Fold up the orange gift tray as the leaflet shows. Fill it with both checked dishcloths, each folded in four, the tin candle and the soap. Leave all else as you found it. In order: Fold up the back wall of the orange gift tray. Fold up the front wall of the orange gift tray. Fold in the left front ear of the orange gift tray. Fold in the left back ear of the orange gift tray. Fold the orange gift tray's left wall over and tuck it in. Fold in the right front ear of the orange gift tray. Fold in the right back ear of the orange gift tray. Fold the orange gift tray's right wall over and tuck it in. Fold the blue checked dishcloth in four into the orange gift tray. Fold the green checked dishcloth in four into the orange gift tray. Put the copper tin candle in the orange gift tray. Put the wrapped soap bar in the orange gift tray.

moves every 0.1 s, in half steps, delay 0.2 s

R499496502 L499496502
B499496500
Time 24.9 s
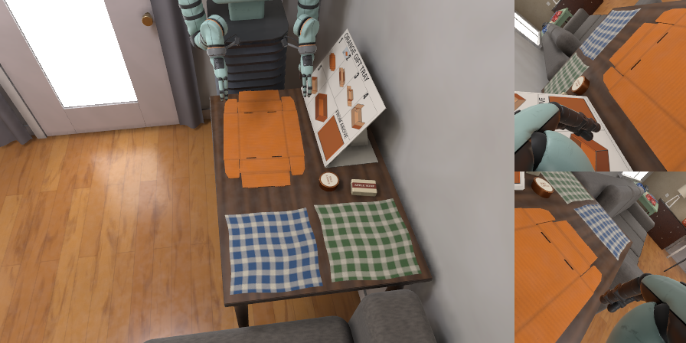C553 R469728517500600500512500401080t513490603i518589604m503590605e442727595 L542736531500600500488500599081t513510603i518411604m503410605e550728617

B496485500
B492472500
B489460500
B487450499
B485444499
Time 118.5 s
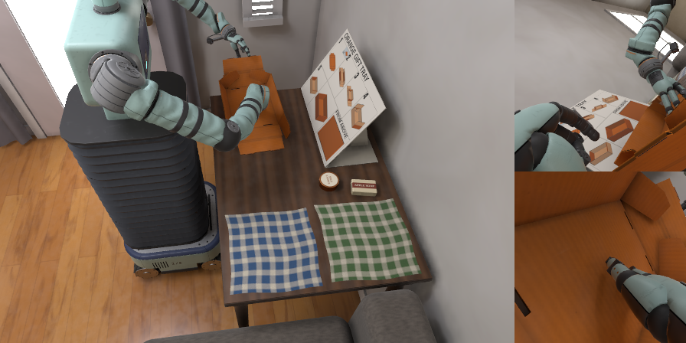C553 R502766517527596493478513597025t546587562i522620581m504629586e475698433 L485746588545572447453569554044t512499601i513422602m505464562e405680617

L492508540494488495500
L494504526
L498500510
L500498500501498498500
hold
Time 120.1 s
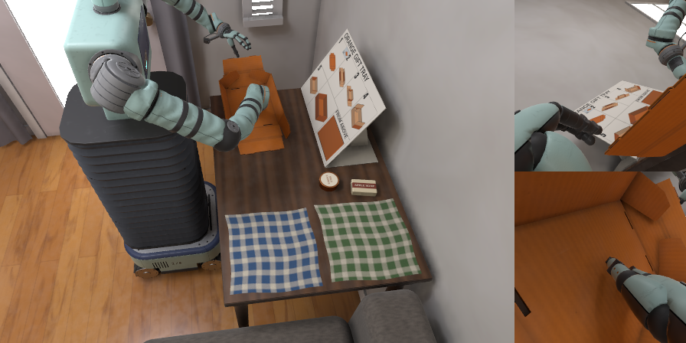C553 R502766517527596493478513597025t546587562i522620581m504629586e475698433 L483748601554566449451575545081t513510603i518415605m503418605e404685615

Rm506487512
hold
Ri501497503 L499498497t500498501i500501501m500501500
L495502497
L491508496t500497501i500503501m500503500
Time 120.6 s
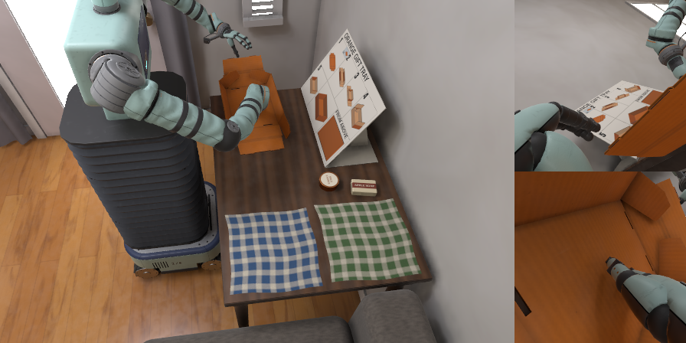C553 R502766517527596493478513597025t546587562i522621581m504629586e475698433 L483748601554567449451575545081t513511603i518411604m503411606e404685615

Ri501496504 L489510495
L490510493498500499500t500497501i500502500m500503500
L492510494t500494501m500501500
L492512494499500497500t500498500i500497499
L491514491t500497500i500500499m500504500
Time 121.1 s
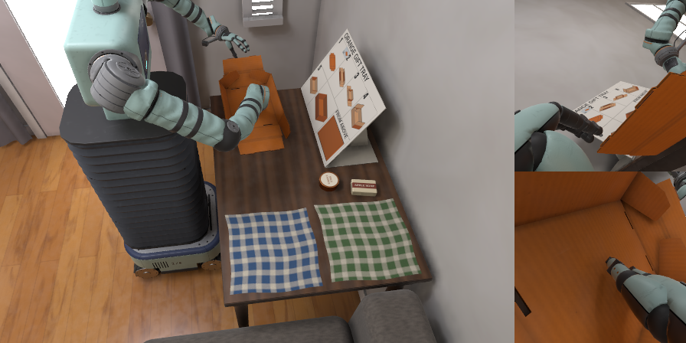C553 R502766517527596493478513597025t546587562i522621581m504629586e475698433 L481750600555566448451575545081t513508604i518416606m503414606e403687614

L493514490500502500500t500496500i500499499
L494514489498502499500i500500499m500504500
L495514487498502499500t500496500i500502499m500504500
L495512487499502497500t500496500i500503499m500505500
L497506483499504497500i500500499
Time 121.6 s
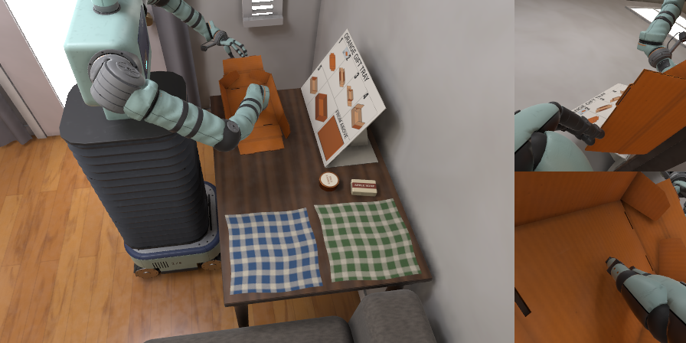C553 R502766517527596493478513597025t546587562i522620581m504629586e475698433 L479755598555564447453576544070t513501605i517420607m503418605e403690612

L499504479497506496500t500496500i500490498m500505500
L501500474495506496500t500496500m500505500
L503490470495508496500m500505500
L505480469495510496500t500497500m500505500
L505474471495512496500i500504501m500501500
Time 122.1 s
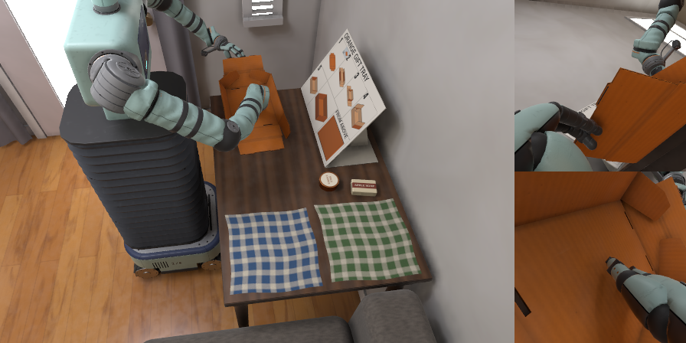C553 R502766517527596493478513597025t546587562i522620581m504629586e475698433 L479757592555561442458579544063t513496605i517415605m503425605e405694610

Ri500496505 L505472471494514495500t500488499i500510502m500503499
L505474469492514494500t501477497i500518502m500507499
L506478468490516493500t502468493i500523500m500512498
Ri501496504m507487511 L508482464488518492500t502474492i500520497
Ri501496505 L511488463488520492500t499517502i501497498m500495501
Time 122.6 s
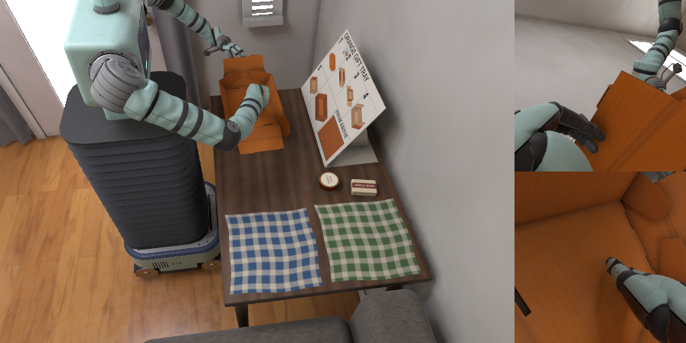C553 R502766517527596493477513597025t546587562i522621581m504629586e475698433 L480751584550554433467584543037t513480604i517428607m503432605e407693610

Rm507487511 L513490462490522493500i501489499
Ri501497503 L513490462495524497500m500489502
Rm507486512 L512492464500524500500i501492500m500496500
L512492466505524503500i501494500m500499500
L511492463511522505500
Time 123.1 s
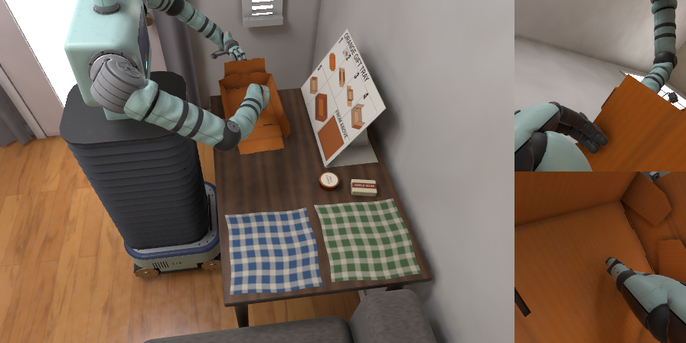C553 R502766517526596493477513597025t546587562i522621582m504628586e475698433 L483748574537546419480589542047t513489605i518432605m503429606e416697606

L511492463514520504500i500496500
L511494467516516503500
L508498473520512505500
L505498480522508506500i500498500
Rm507486512 L503500484520506505500
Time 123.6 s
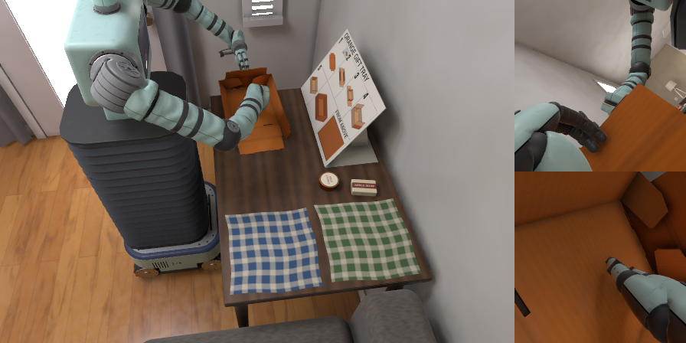C553 R502766517527596493477513596024t546587562i522620581m504628586e475698433 L485747565521556420486583554051t513492605i518428605m503429605e423694606

L504500486520504505500e509474513
L503500488520504505500i500502500
L502500492518502504500i500503500
Ri502497503m507486513 L502500492518502504500
L501500494518502504500
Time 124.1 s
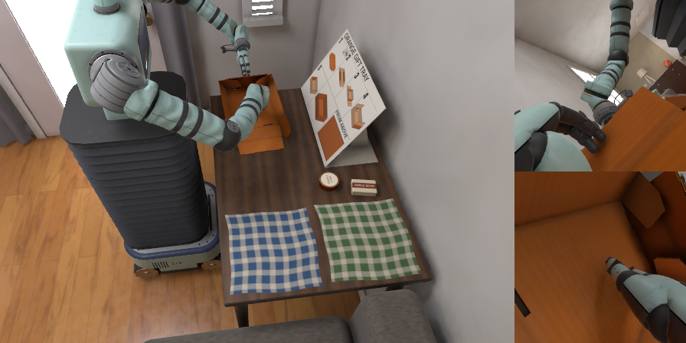C553 R502766517527596493477513597024t546587562i522620581m504628586e475698433 L486748562514571431485571569051t513492605i518427605m503430605e425687609

L501500494514502502500
Rm507486512
L501500498
hold
hold
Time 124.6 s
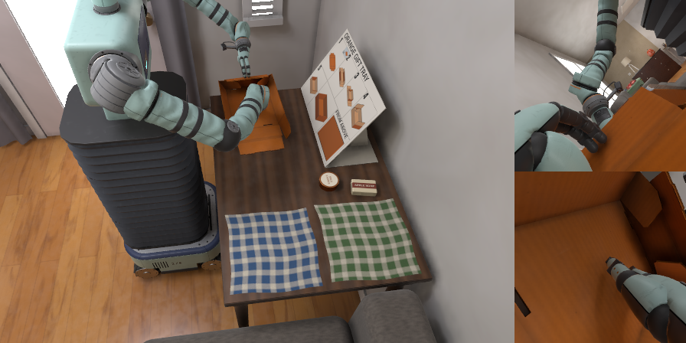C553 R502766517527596493477513597025t546587562i523620581m504629586e475698433 L486748561512578439485562577050t513492605i518429605m503429605e425683611

Ri501497504m507487512 L498498499494500499500
L497496501486498498500m500501501
L498496504482498496500
L498496508480496495500
Ri501496504 L497496512476496495500
Ri501495505 L495498515476494495500
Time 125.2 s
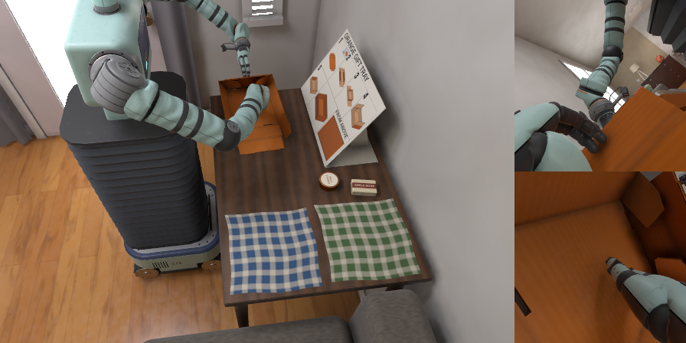C553 R502766517527596493477513597025t546587562i523621581m504629586e475698433 L486748562514572432485569571050t513492605i518429605m504430605e425685610

Ri501496504 L493500519477488493500m500499500
Ri501497503 L491500524478484494500
L487500532481480493500
L486502540485476495500
L484504543491474496500
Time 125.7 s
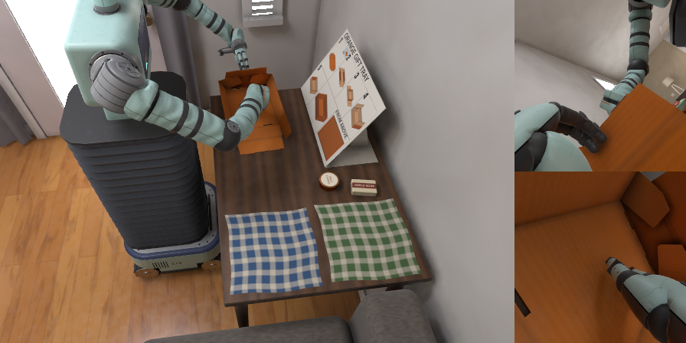C553 R502766517527596493477513597025t546587562i523620582m504629586e475698433 L485747566522557421484582555050t513492605i518429605m504429606e423692607

L483508545496474498500
L484510543504474502500
Rm507487511 L488512541508476506500
L490514535508478506500
L491516533508482506500
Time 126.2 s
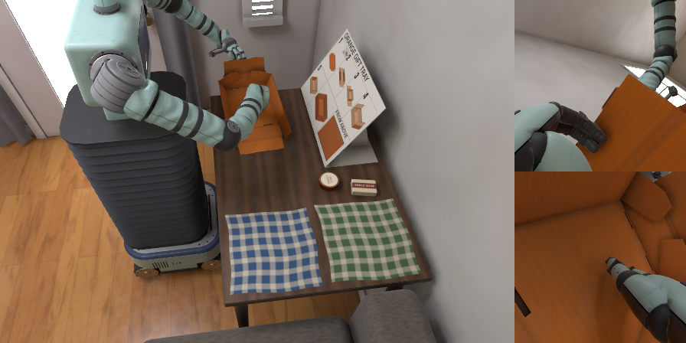C553 R502766517527596493477513597025t546587562i523621581m504629586e475698433 L482748578541549423476587543050t513492605i518429605m504429606e413694608

L494516528508484506500
Rm507487512 L494516522509488504500
L497508512505494503500
L498502504
hold
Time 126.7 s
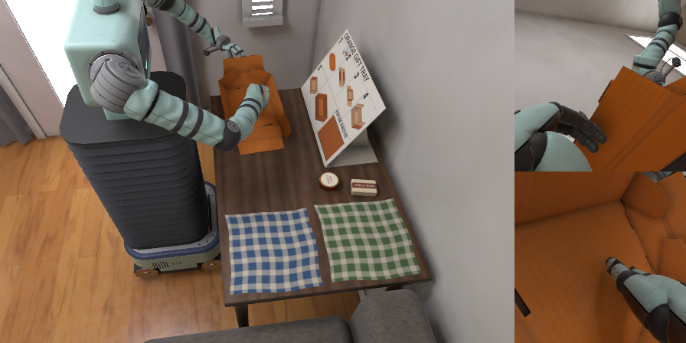C553 R502766517527596493477513597025t546587562i523621581m504629586e475698433 L479754588551558437463582545050t513492605i518429605m504429606e407693610

hold
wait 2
Ri501496504 L499496497
hold
hold
R499494493
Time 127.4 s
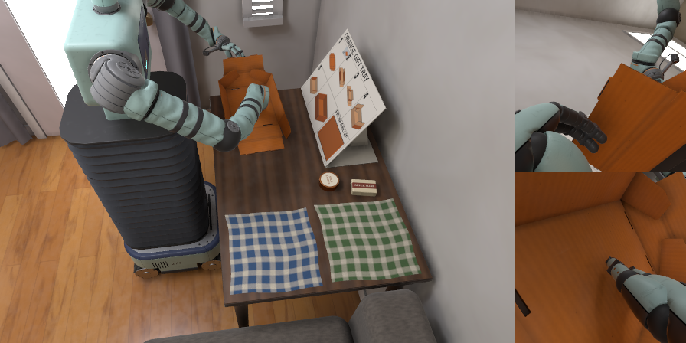C553 R502766517527596493477513597025t546587562i523620581m504629586e475698433 L479754589552558437462581545050t513492605i518429605m504429606e407693610

R500476491
R502466492490500498500i500499502
R498462495496504498500i499502498m504493505
R497464496504514502500i499503497m497503498
R499468497510522502500m494508493 L497496496
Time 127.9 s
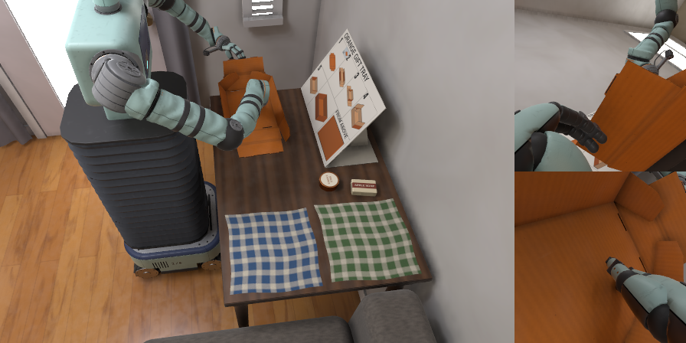C553 R502761516527596489478517596017t546587562i523618584m510617597e477696431 L480755589552558437462581545050t513492605i518429605m504429606e407693610

R503470499513526501500m493509493
R503472499514528502500m496508493
R504474500516530503500m498506494
R507476499516530503500
R508476502517530501500m500501499
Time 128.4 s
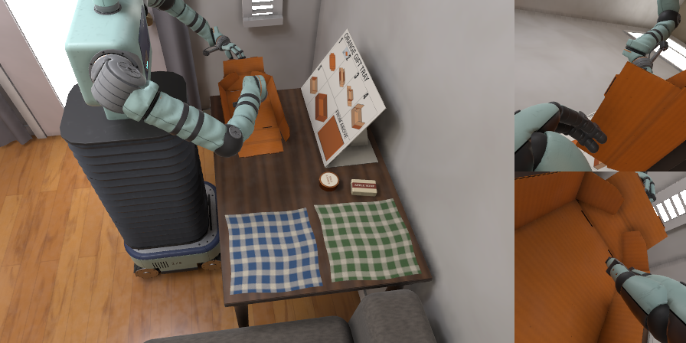C553 R503753516523597494500506600024t547587562i522620582m504627588e477696426 L479754589552558437462581545050t513492605i518429605m504429606e407693610

R508478502517530501500m500500499
R508480502516530503500m500500499
R512482503514530502500m500501499
R514486504515530500500
R511488505515530500500
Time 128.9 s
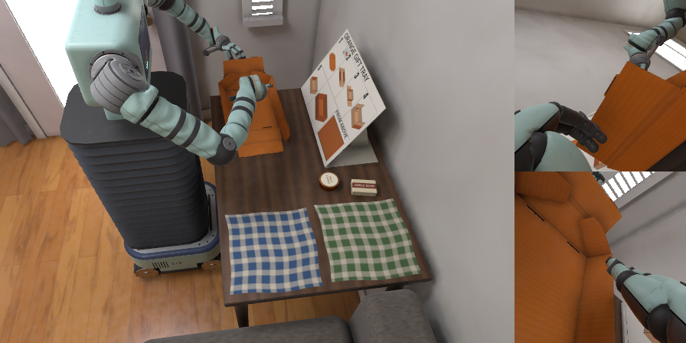C553 R505747517519598503529491595024t546587562i522620582m504628587e472702423 L479754589552558437462581545050t513492605i518429605m504429606e407693610

R510488507515528500500m500500499
R513490506515526500500
R513492506513524501500
R512496508513524501500m500499500
R512496508511522501500m500499500
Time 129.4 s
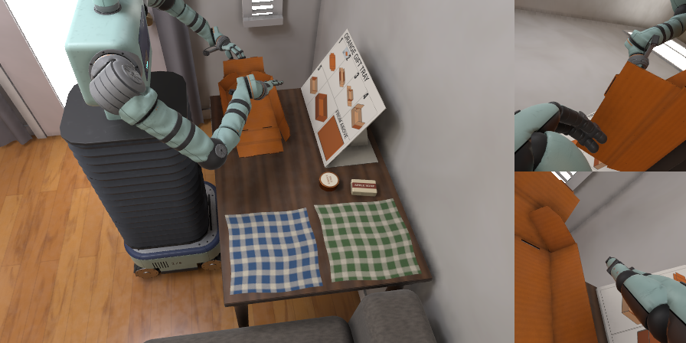C553 R509745519519597511551481584024t546587562i522620582m504628587e465708425 L479754589552558437462581545050t513492605i518429605m504429606e407693610

R509496504509518500500
R504496502507510499500m500504495
R500498500
R499498497500500500500
Rm500503496
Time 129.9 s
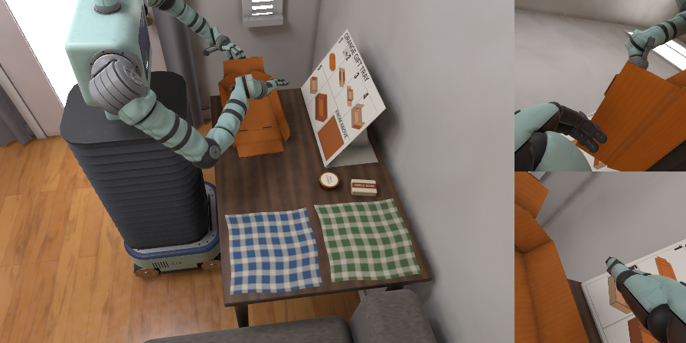C553 R512744522520597516566474571023t546587562i522620582m504625590e460713429 L479755589552558437462581545050t513492605i518429605m504429606e407693610

Rm500499500
Rm500503497
Rt509494504i499496504m500501498
Rt519473518i498488512m500495504
Rt512447533i497480517m500481513
Rt484427539i496474518m500469514
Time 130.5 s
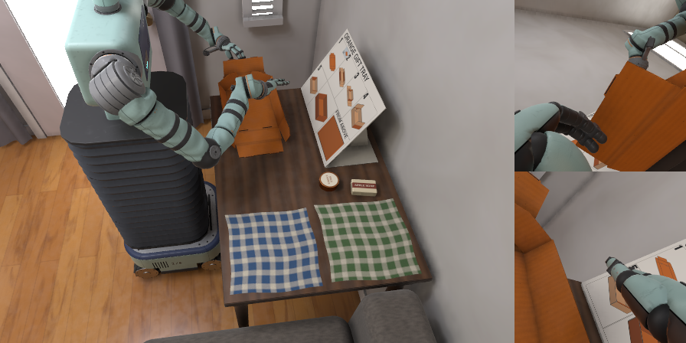C553 R512744521520597516565475571023t547587562i522620582m504626590e460713429 L479755589552558437462581545050t513492605i518429605m504429606e407693610

Rt452424527m500471509
Rt456451513i498487506
Rt468471500
Rt487488497i500498501
Rt493493498
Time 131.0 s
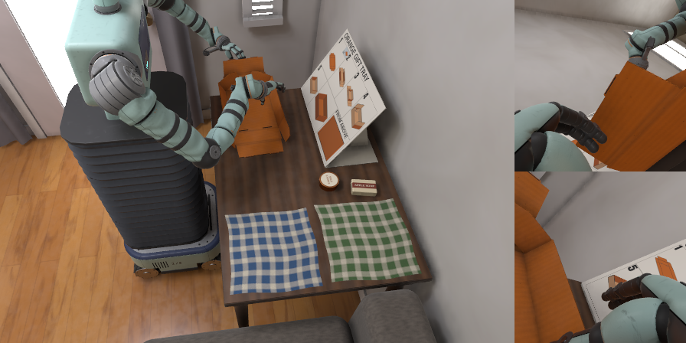C553 R512744521520597516565474571077t527502606i518591603m504592605e460713429 L479755589552558437462581545050t513492605i518429605m504429606e407693610

Rt497497499
hold
R501500498503504499500
R502504496505510498500
R503510495506514496500
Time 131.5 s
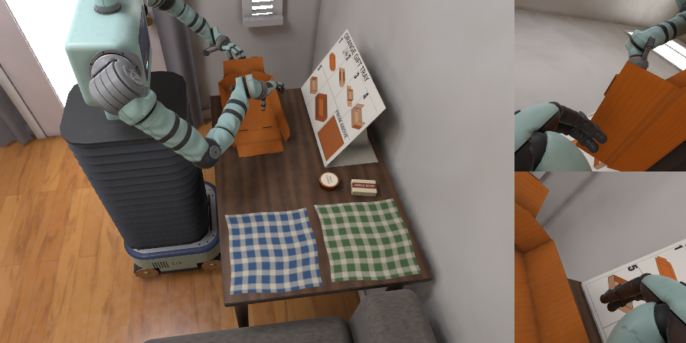C553 R512744521520597516565475571080t513489603i518589604m504590605e460713429 L479755589552558437462581545050t513492605i518429605m504429606e407693610

R503516495509518495500
R502520496511520496500
R500524496509520495500
R497528496506518496500
R496530498504514497500
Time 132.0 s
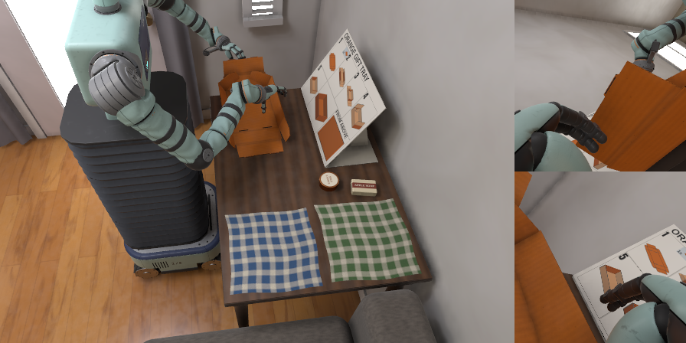C553 R513748521525595520574468559080t513489603i518589604m504590605e453717431 L479755589552558437462581545050t513492605i518429605m504429606e407693610

R499530497501510498500
R498528499501508498500e490504513
R498520499501506498500e494502508
hold
R497500496
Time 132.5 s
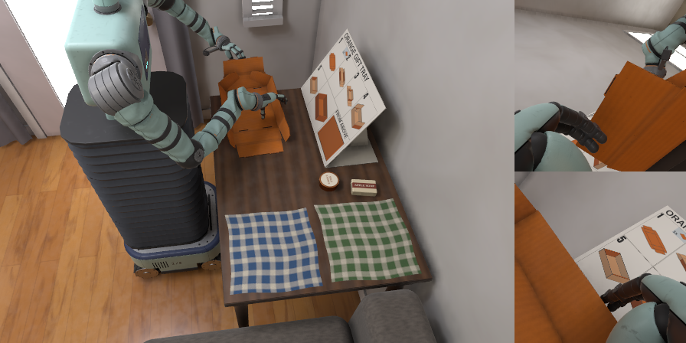C553 R514757521529594519580465549080t513489603i518589604m504590605e446720435 L479755589552558437462581545050t513492605i518429605m504429606e407693610

hold
Ri500498501
R498502499
R498504499i500497501
R498506499
R499506497
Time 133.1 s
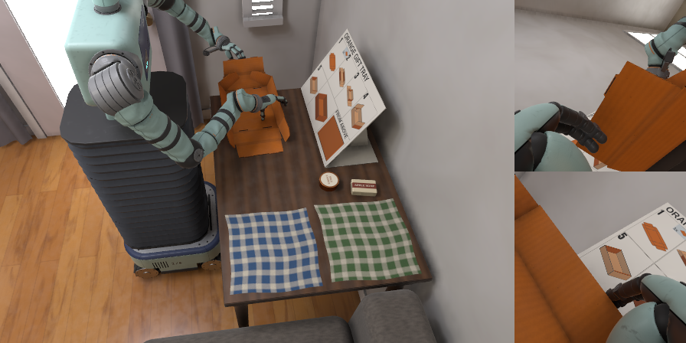C553 R514759521530593519580464548080t513489603i518591604m504590605e446720436 L479755589552558437462581545050t513492605i518429605m504429606e407693610

R499508497i500496501
hold
R497510496501502498500t500501500m500498500
R495510496502502496500i501497501
R494510493503500495500i501494502m500499500
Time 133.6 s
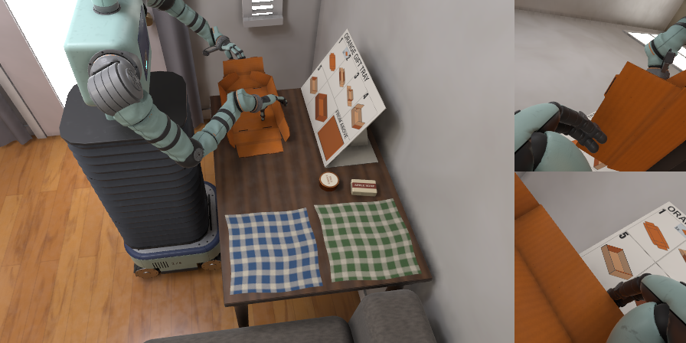C553 R513759521529594519581465548080t512490603i517589604m504590605e446720436 L479754589552558437462581545050t513492605i518429605m504429606e407693610

R494510493502500492500t502507502i500490503m500498501
R496510494502502492500t501514503i500485503m500495501
R494510493503502493500t501517503i500484503m500494501
R494510493504502491500t502526503i500481502m500492501
R498508495504502491500t502530501i499482500m500492500
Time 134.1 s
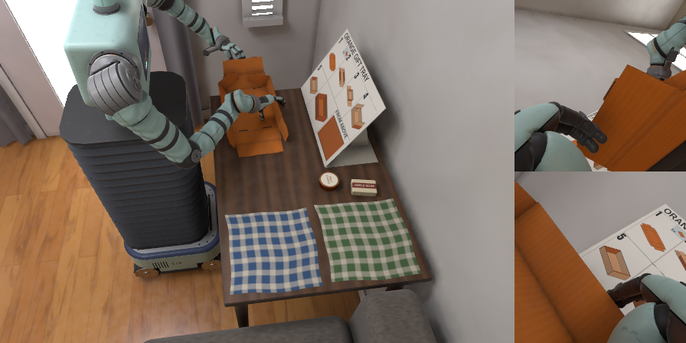C553 R512759520532593519580463547079t511494604i518584606m504587606e444721436 L479754589552558437462581545050t513492605i518429605m504429606e407693610

R500508496504502491500t503532500i499484499m500490499
R498504495504500491500t502521497i500486497m500492499
Rt500495498i501497498m499485499
R495496496t499485499i501506499m499492500
R496496498500500500500t499478500i501516500m500501500
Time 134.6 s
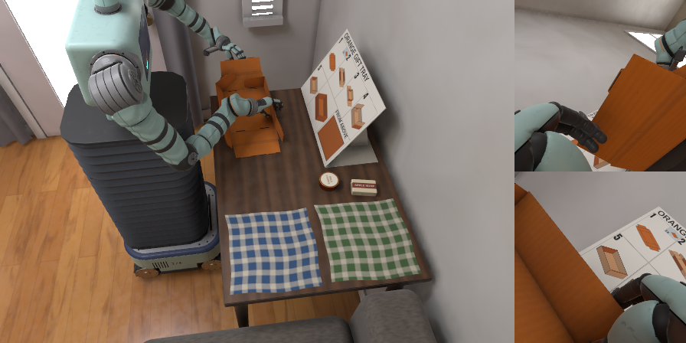C553 R512760520537590521579457545027t513527606i517560606m504574606e441723435 L480755589551559437462581545050t513492605i518429605m504429606e407693610

Rt500480500i500518501m500511500
Rt500479499i500515500m500513500
Rt500478499
Rt500477498
Rt500477497
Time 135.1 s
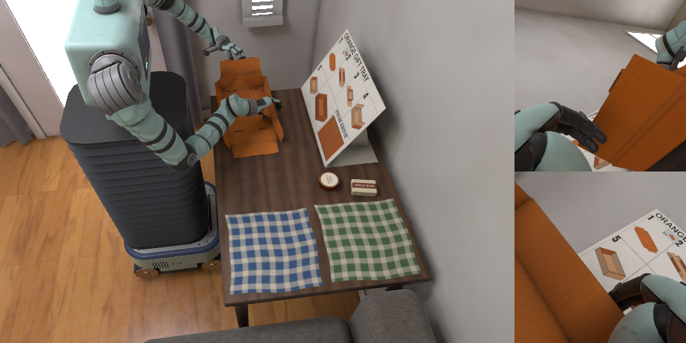C553 R511759520537590522578457545051t513512605i518576606m503575606e441723435 L479754589552558437462581545050t513492605i518429605m504429606e407693610

Rt500477495
Rt501477494
Rt500488497i500495500m500497500
R498506495499502502500t500496499m500495500
R497504496498504504500t500499499i500494500
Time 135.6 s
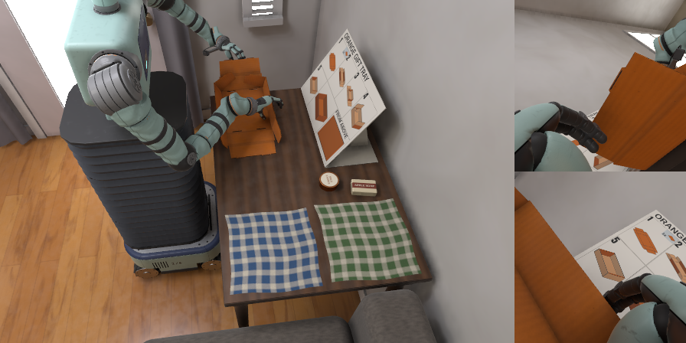C553 R511759520537590522578457545062t513505606i518580605m503580606e441723435 L479754589552558437462581545050t513492605i518429605m504429606e407693610

R497502496499504502500t500500499i500495501m500495500
R499502497499504502500t500501500i500494501m500495500
R499502497498504504500t500502500i500495500m500495500
R498504499498504504500t500505501m500495500
R498504499499504502500t500504500i500497500m500495500
